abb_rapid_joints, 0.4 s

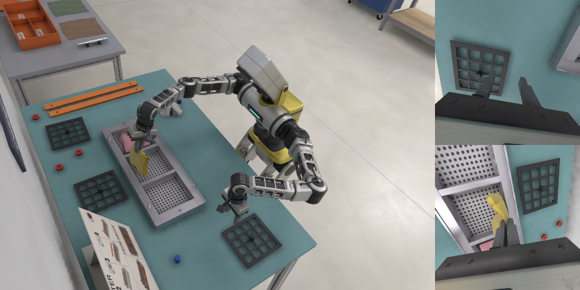R joints 100 8 -85 40 83 -87 -59, 652 -112 160, 29 0 -96, 96 1 29, 4. L joints 104 61 -93 92 -83 99 -148, 458 344 122, 0 0 -100, 1 -100 0, 50. Torso joints 350. Base. Camera 975 845 1267, -43 -54 -73, -84 54 9
T_ROB_R: MoveAbsJ [100.3,8.3,-84.9,39.8,82.8,-87.5,-59.0], vmax, fine, tool0;
T_ROB_R: g_MoveTo 3.8;
T_ROB_L: MoveAbsJ [104.4,61.5,-93.0,92.4,-82.9,99.2,-148.2], vmax, fine, tool0;
T_ROB_L: g_MoveTo 50.0;
Set_torso [349.9];
Set_base [0.0,0.0,0.0];

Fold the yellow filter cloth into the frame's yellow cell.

T_ROB_R: MoveAbsJ [100.5,8.2,-84.9,39.5,82.3,-86.6,-59.0], vmax, fine, tool0;
T_ROB_R: g_MoveTo 1.5;
Set_base [-0.1,0.0,0.0];
